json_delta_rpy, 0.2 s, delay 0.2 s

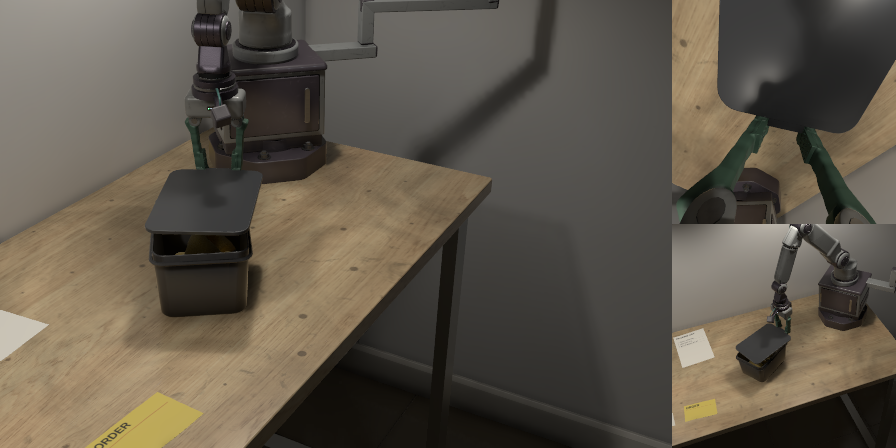R 332 -152 1007, 0 1 -100, -33 -94 -1, 35. Camera 1614 -361 1585, -84 27 -47, 29 96 2

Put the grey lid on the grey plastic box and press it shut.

{"arm": {"position": {"x": -1.3, "y": -6.2, "z": -0.1}, "rotation": {"roll": 0.3, "pitch": 0.1, "yaw": 2.0}, "grip": 0.29}}
